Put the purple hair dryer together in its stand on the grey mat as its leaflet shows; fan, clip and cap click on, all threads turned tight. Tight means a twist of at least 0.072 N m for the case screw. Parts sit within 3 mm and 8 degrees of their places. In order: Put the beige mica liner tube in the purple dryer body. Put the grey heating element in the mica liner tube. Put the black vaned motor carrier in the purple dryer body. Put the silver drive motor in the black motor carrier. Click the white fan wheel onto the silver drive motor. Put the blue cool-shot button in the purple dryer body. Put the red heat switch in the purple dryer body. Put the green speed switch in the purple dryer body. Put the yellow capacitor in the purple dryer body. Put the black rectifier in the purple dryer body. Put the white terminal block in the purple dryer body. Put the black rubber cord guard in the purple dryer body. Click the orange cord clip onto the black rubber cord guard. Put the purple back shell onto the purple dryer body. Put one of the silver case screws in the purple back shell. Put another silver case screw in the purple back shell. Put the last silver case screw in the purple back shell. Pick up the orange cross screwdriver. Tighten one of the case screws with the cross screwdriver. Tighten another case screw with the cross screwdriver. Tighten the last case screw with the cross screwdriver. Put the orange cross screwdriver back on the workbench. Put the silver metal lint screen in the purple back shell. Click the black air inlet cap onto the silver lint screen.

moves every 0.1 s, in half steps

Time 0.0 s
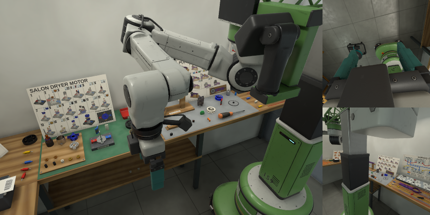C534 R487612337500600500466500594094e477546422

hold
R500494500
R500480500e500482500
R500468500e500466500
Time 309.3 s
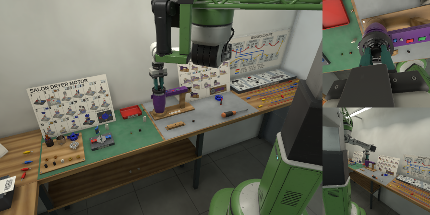C534 R490653526500600500593500537024e575596516

R500512500
R500522502
R500524502
R500520500
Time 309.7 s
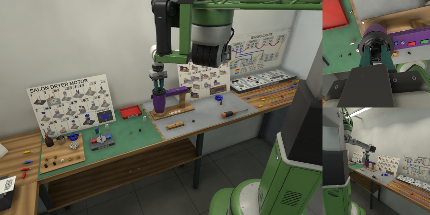C534 R490657527500600500593500538024e575598515

R500518498
R500516500
R500516500
R500520500
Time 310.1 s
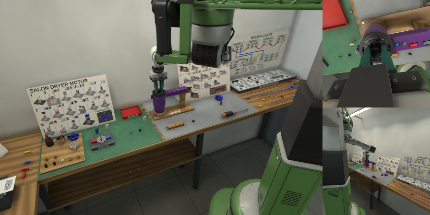C534 R490658526499600500593501538024e575599515

R500520500
hold
R500512500
R500506500
R500500500
R500494500
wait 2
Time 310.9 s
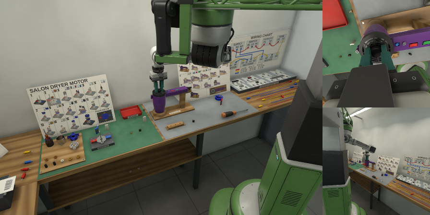C534 R490658526499600500593500538024e575599515

R500494500498502498512
hold
R500494500500500500500
Re500490504
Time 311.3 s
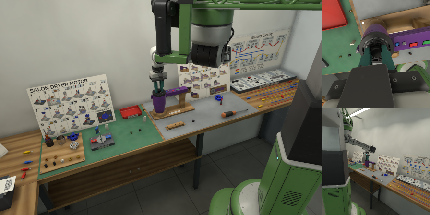C534 R490658526500600500593500537030e575599515

hold
R500500500
R500498500
R500482500
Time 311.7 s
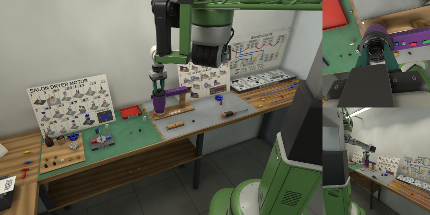C534 R490657526500600500593500537036e575598515

R498464496
R490450484
R475444470500500500534
R461440455
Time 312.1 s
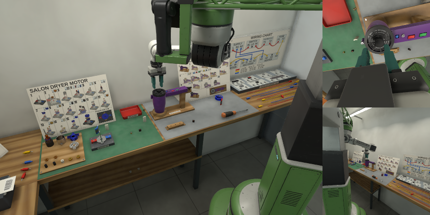C534 R487648523500600500593500537036e573594517

R449438443e447472527
R443442435e435466529
R443452435e435440533
R453472445e442452525
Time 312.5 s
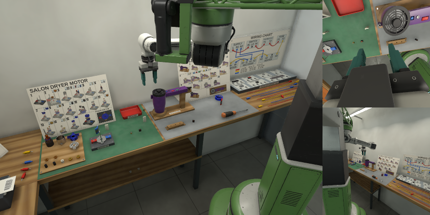C534 R476636511500600500593500537060e561586524

R467490461e458480513
R484500480
R494502494
hold
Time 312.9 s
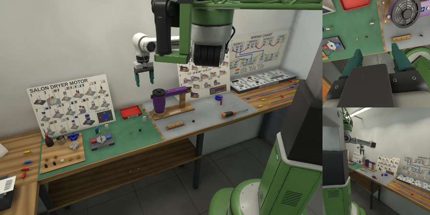C534 R471635505500600500593500537070e555583525

hold
hold
hold
hold
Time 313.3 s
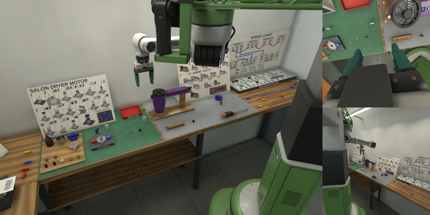C534 R471635505500600500593500537070e555583525

hold
hold
hold
hold
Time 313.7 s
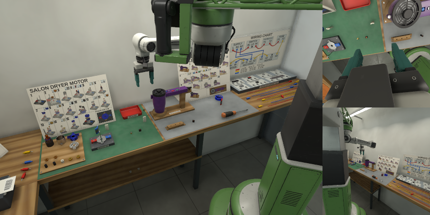C534 R471635505500600500593500537070e555583525

done
